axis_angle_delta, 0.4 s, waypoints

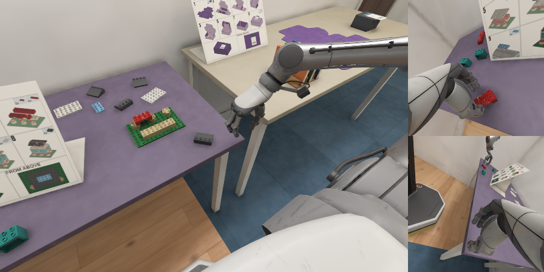R 407 -380 84, -2 0 -100, 24 97 -1, 42, tips 14 21 134, 26 80 136, 7 80 136, -11 43 71. L 479 525 52, 0 0 -100, -82 -58 0, 42, tips 14 -22 134, 25 -80 135, 7 -80 136, -11 -43 72. Base. Camera 119 -42 536, 55 -36 -75, -54 -84 0

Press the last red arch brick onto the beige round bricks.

right position: 0.0 0.0 0.0; rotation: 0.96 -0.25 0.10 0.1; gripper: 4.2; thumb: 0.0 0.0 0.0; index: 0.0 0.1 0.0; middle: 0.0 0.0 0.0; ring: 0.0 0.0 0.0
left position: 0.0 -0.3 -1.5; rotation: -0.23 -0.20 0.95 0.8; thumb: 0.0 0.0 0.0; middle: 0.0 -0.1 0.0; ring: 0.0 0.0 0.0
base: 0.0 0.0 0.0
